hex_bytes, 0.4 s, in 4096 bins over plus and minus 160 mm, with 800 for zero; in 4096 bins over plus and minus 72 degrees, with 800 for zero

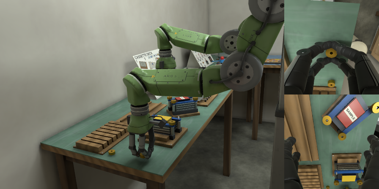R 98 314 1166, 0 100 0, 86 0 -50, 126, tips 18 -80 143, 18 80 143, -18 80 143, -18 -80 143. L -27 434 764, 0 100 1, -47 0 -88, 0, tips 18 5 146, 18 -5 146, -18 -5 146, -18 5 146. Base. Camera 464, -2 28 96, 100 7 0

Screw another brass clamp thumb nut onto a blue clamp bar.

8008008008008008000008008008008008008008008008008008008007565B957C7F980654AFFF800800800800800800800800800800800800800800800
